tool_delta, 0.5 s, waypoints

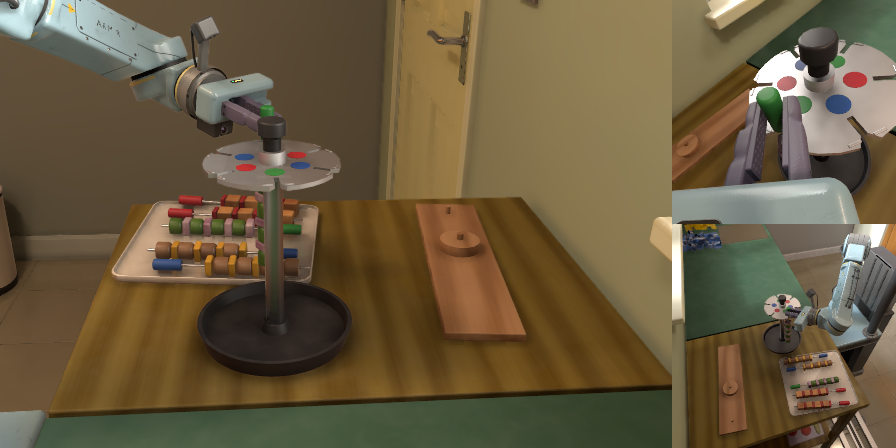R -86 253 831, 75 17 -64, -65 -1 -76, 14. Base. Camera 510, 1 42 91, 100 -2 0

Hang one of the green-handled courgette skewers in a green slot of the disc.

R498504505500500500486 B500500500
